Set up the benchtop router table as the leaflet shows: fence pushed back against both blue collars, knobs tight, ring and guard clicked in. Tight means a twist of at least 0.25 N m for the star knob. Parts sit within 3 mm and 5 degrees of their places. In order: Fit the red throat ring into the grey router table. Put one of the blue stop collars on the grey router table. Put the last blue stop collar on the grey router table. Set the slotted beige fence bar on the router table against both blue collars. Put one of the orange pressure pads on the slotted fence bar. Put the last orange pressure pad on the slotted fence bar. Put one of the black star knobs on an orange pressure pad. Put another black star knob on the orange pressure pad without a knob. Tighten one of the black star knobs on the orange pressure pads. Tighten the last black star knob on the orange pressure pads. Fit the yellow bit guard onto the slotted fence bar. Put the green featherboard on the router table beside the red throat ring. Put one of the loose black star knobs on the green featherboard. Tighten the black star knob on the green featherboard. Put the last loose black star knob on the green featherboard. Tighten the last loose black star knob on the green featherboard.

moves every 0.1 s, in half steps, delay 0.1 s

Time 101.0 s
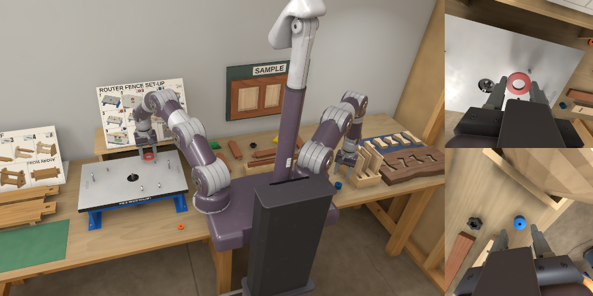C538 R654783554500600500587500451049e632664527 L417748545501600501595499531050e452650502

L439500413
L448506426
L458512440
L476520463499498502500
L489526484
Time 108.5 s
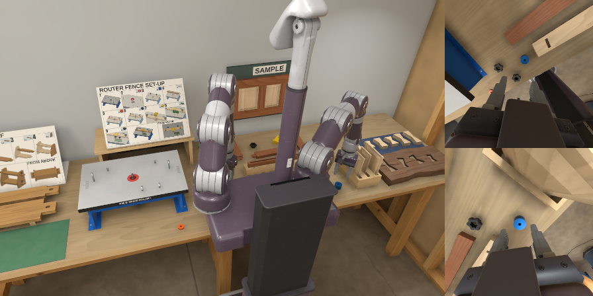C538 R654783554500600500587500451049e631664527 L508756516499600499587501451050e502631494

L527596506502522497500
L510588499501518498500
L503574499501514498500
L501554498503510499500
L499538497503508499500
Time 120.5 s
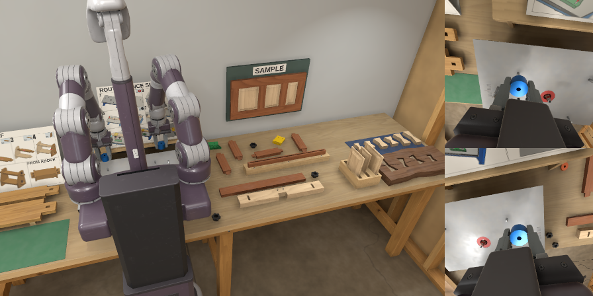C538 R433739556500600501596500528034e454625519 L371744539500600500598500518035e377628502

hold
hold
hold
hold
hold
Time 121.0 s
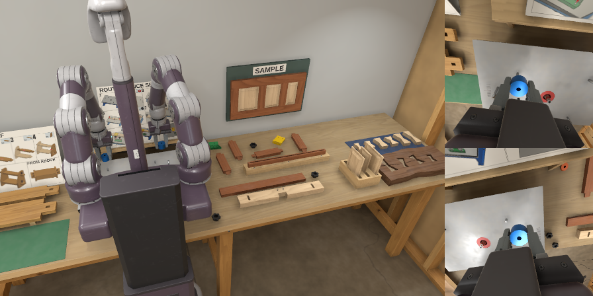C538 R433740557500600500596500528034e454625519 L370745540501600499598500518035e377628503

hold
R480512494 L500514500
R459528493 L497532501
R451540492 L497534498
R454542490 L498524496502500501500
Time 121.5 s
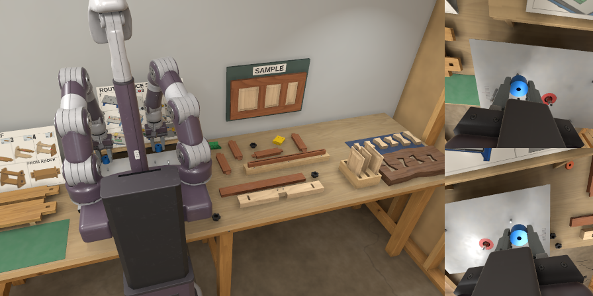C538 R428744556500600500596499528034e451628520 L370749540500600499598500518035e377630505

R473536490 L500510496
R492524495
R500514496
R501506498
hold
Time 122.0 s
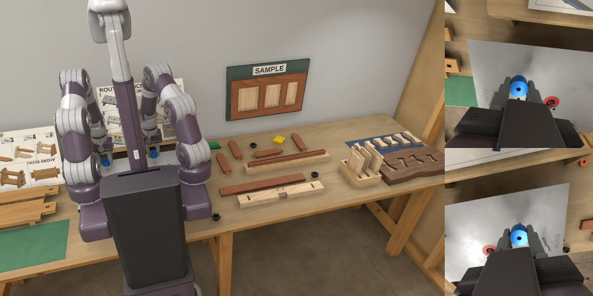C538 R423751554500600500596500528034e445634524 L370751539500600500598500518035e376632507

hold
R501500498
hold
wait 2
L501500498
hold
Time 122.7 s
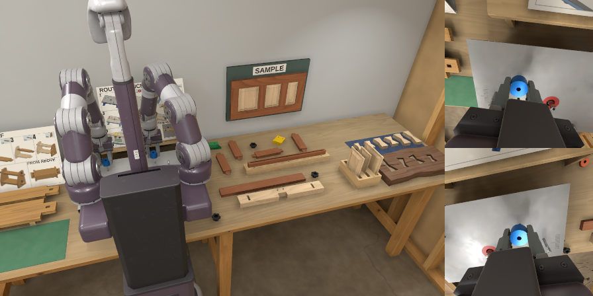C538 R423752554500600500596500528034e445634524 L370751539500600500598500518035e376632507

L501498498
hold
hold
R504508493 L502504494
R507518493 L502512489
R506520494 L501518491
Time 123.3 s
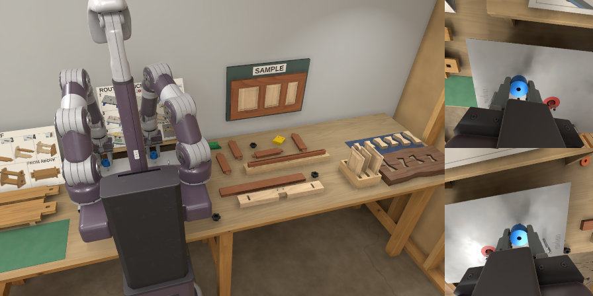C538 R423753554500600500596500528034e444635524 L370752539500600500598500518035e376633507

R502518497 L500518496
R501518498 L502518497
R501518498 L501518498
R502520497 L501520498
R501520498 L501520498
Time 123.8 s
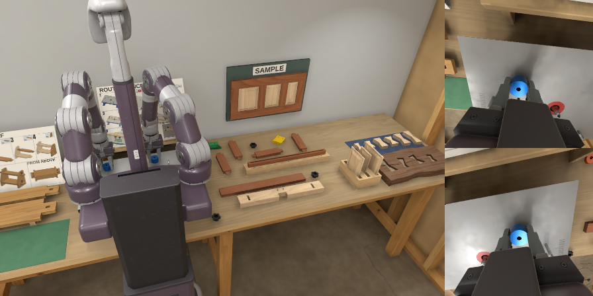C538 R424759554500600500596500528034e443638526 L370758538500600500598500518035e376636510

R501512498 L502512497
hold
hold
hold
R501498498500500500516 L501500498500500500515
hold
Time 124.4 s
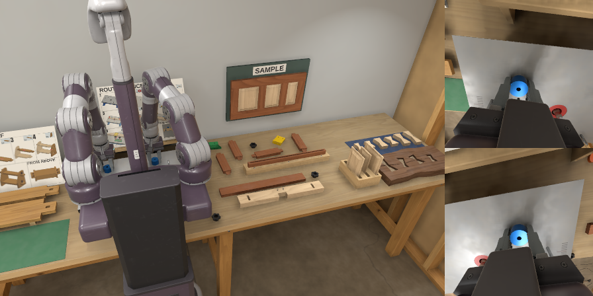C538 R424761553500600500596500528034e442640528 L370760538500600500598500518035e375638511

hold
hold
R501494498 L501494498
R504474498500506500500 L499474497
R510450499500512500500 L497450493
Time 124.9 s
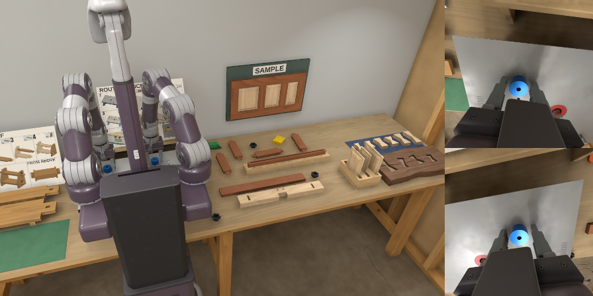C538 R424760554500600500596500528050e442640527 L370760538500600500598500518050e375638511

R535434501500522500500 L486432474
R563434505500528500492 L472428455500500500492
R587456513500528500500 L458448437
R602480519498526499500 L447474423
R608496520499524497500 L441492419
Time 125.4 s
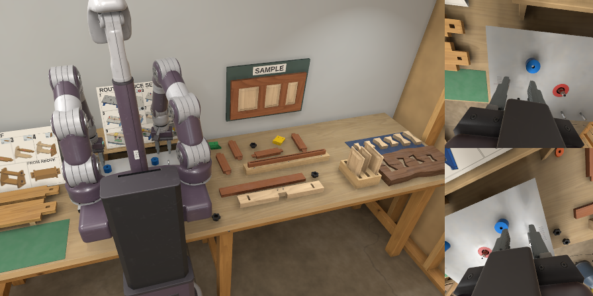C538 R438746556499600501600501506042e453629523 L363745527500600501598499518042e373626498

R610500518499524497500 L437498417
R609500516501524498500 L440504416
R610498514501524498500 L448512421
R612498515499524497500 L461528442
R612500515499524497500 L476542463
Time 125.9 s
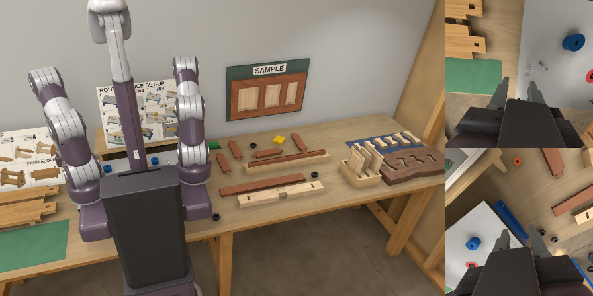C538 R467746560499600500599501484042e470627525 L347746507501600501598499518042e363623487

R610502514499524497500 L488540482
R611500510499524497500 L495532492
R612500503501524498500 L499516497
R614498497502524497500
R613498492500524496500
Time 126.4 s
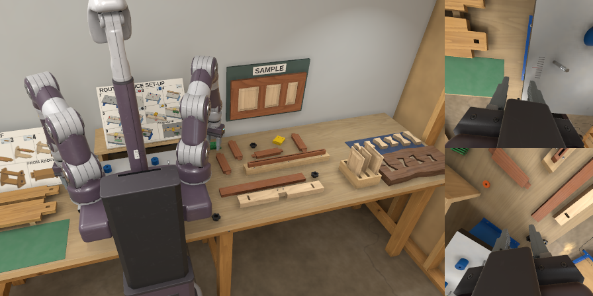C538 R497746563499600500593501462042e487628527 L345754504501600500598499518042e356629490

R612498489499524497500
R610500485499526497500 L499500497
R609500482499526497500
R608498477499524497500
R608498472499524497500
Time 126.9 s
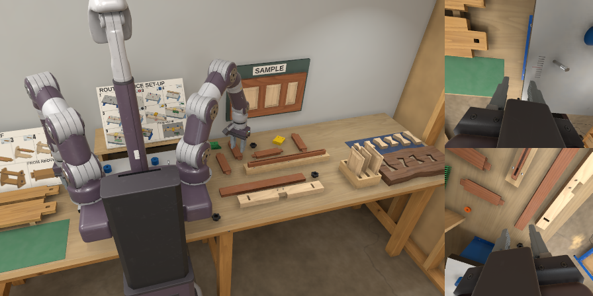C538 R526746559499600500581501442042e503631524 L345754504500600500598500518042e356629490

R607498467501524498500
R605500463501524498500
R605502463499524497500
R605510463499526497500
R599524464499528497500
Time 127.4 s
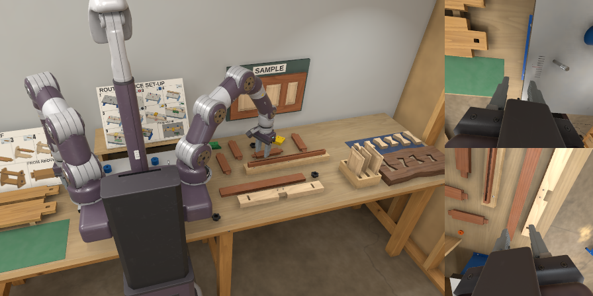C538 R554747550499600500566501425042e518635519 L345754504500600500598500518042e356629490

R593540467499530497500
R581562471499532497500
R566580476499532497500
R544592483499530497500 L498500499
R526594489499526497500
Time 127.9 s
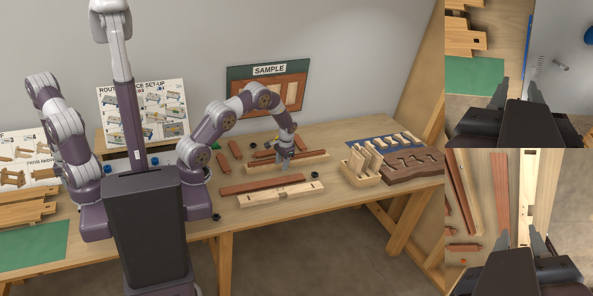C538 R575762542499600500542500409042e534651517 L345754504500600500598500518042e356629490

R512586493501522498500
R504572498501518498500
R501552498501512498500
R499536497501508498500
R499518497
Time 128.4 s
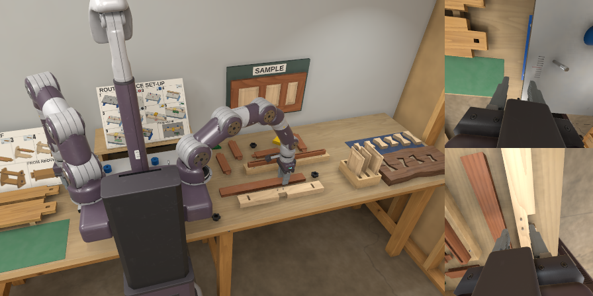C538 R578782541499600499527500404042e541668519 L345754504500600500598500518042e356629490

hold
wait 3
R498498499
R497498498 L496500500
hold
hold
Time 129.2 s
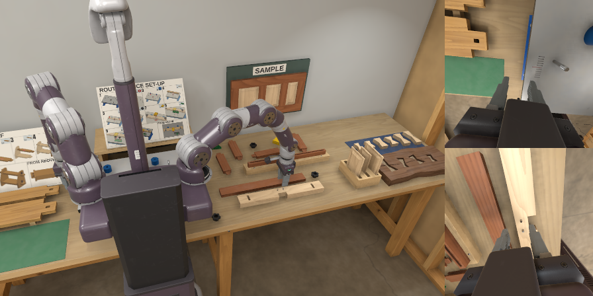C538 R577783541500600500526500403042e541670519 L345754504500600500598500518042e356629490

R498496499
hold
R496506495
R492520487501500498500
R491536485
R493552488
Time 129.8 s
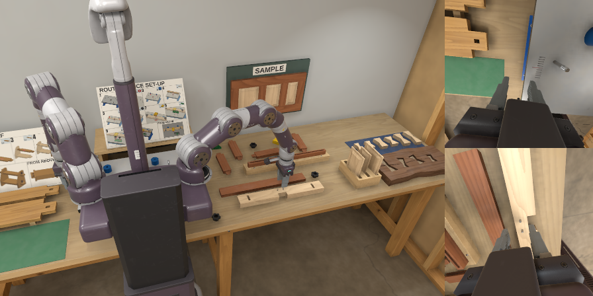C538 R577785540500600500526500403042e541671519 L345754504500600500598500518042e356629490

R497554493
R499542497
R498528499
R497520498
R498514499
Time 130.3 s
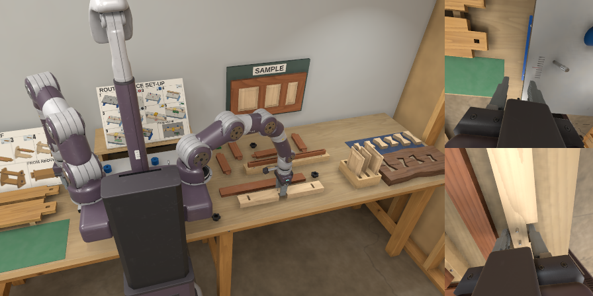C538 R576798539500600500526500403042e543681519 L345754504500600500598500518042e356629490

hold
hold
hold
R498498496500500500460
R498498496500500500460
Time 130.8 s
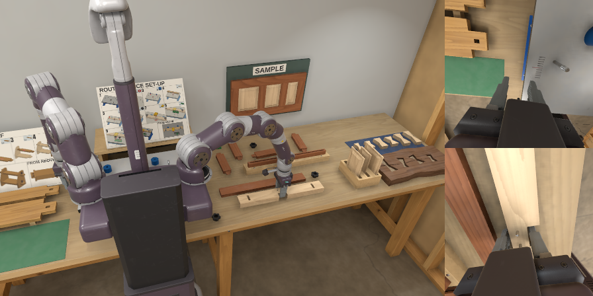C538 R576800539500600500526500403042e543683519 L345754504500600500598500518042e356629490

R498498499500500500466
hold
R498494499
R498482499
R498466499
R498446499
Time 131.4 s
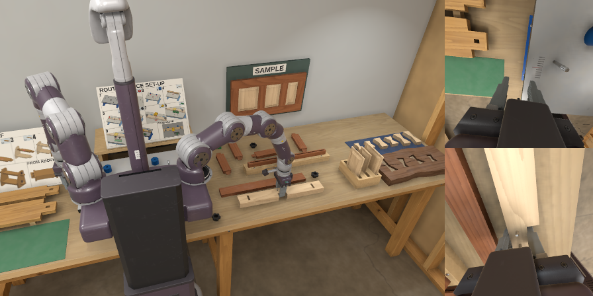C538 R576799539500600500526500403034e543682519 L345754504500600500598500518042e356630490

R497430498
R498426496 L498500496
R499434497
R499450497
R498464499
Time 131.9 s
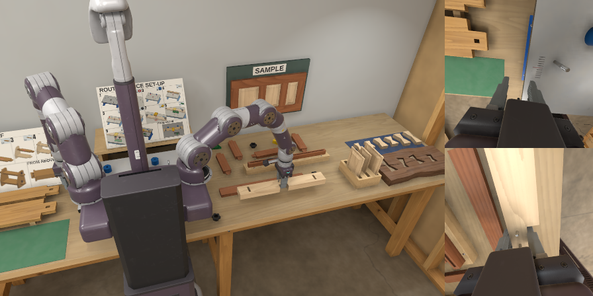C538 R576784539500600500526500403034e541668518 L345754504500600500598500518042e356630490

R498478499
hold
hold
hold
R499470497 L479500491
